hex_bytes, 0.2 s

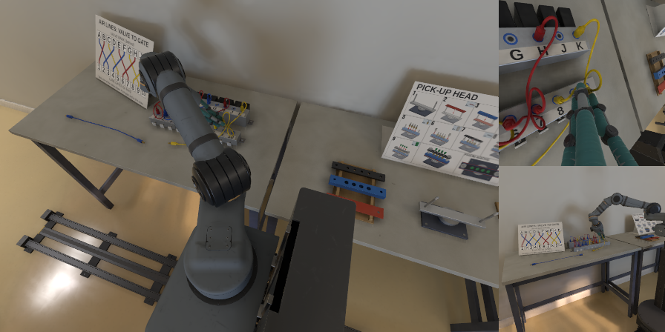R -120 709 717, 65 75 14, 74 -66 15, 18. Base. Camera 797, 0 82 57, 100 0 0

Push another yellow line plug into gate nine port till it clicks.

80679086C7CE7CF7FBFFF800800800
